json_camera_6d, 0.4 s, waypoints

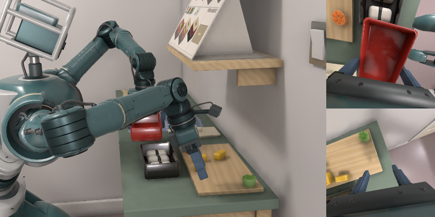R 95 149 1061, 36 91 22, -1 24 -97, 64. L -56 53 1421, 2 97 25, -100 3 -4, 100. Base. Camera 1281, -2 -97 -24
{"right": {"position": [0.095, 0.149, 1.061], "rotation": [0.932, -0.348, -0.097, -0.010, 0.243, -0.970], "gripper": 0.064}, "left": {"position": [-0.056, 0.053, 1.421], "rotation": [0.047, 0.244, -0.969, -0.999, 0.033, -0.040], "gripper": 0.100}, "base": [0.000, 0.000, 0.000]}

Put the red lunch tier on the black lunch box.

{"right": {"position": [0.095, 0.149, 1.061], "rotation": [0.932, -0.348, -0.097, -0.010, 0.243, -0.970], "gripper": 0.064}, "left": {"position": [-0.046, 0.083, 1.304], "rotation": [0.100, 0.240, -0.966, -0.995, 0.046, -0.091], "gripper": 0.096}, "base": [0.000, 0.000, 0.000]}
